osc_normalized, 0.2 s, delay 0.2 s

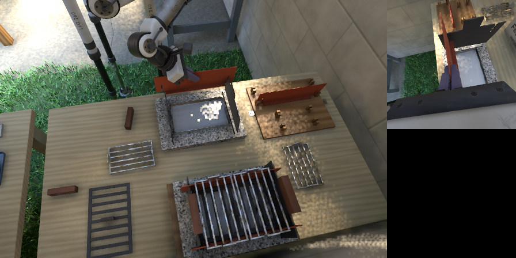R 551 266 190, 1 67 -74, 100 1 2, 3. Base. Camera 1037 148 824, -42 11 -90, 19 98 3

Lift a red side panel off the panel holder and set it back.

[0.001, 0.005, -0.027, 0.000, 0.000, 0.000, 1.00, 0.000, 0.000, 0.000]
